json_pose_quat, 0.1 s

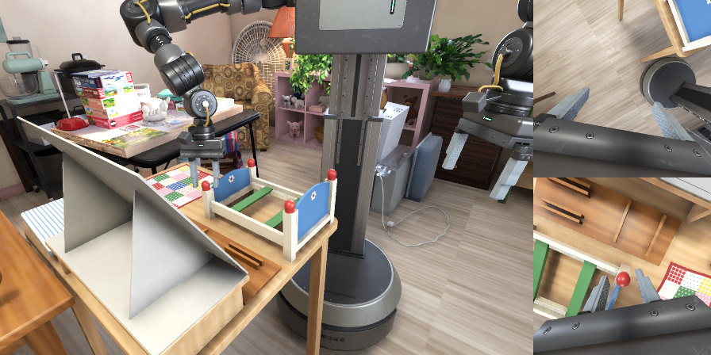R 434 -347 115, 21 6 -98, 26 -96 0, 46. L 473 244 231, 8 -15 -99, -89 -45 0, 110. Base. Camera 1055 44 491, -84 -29 -46, -31 95 -3
{"right": {"position": [0.434, -0.347, 0.115], "rotation": [0.014, -0.985, -0.132, -0.107], "gripper": 0.046}, "left": {"position": [0.473, 0.244, 0.231], "rotation": [0.045, 0.847, -0.524, 0.073], "gripper": 0.110}, "base": [0.000, 0.000, 0.000]}

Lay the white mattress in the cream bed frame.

{"right": {"position": [0.433, -0.346, 0.117], "rotation": [0.015, -0.985, -0.132, -0.107]}}
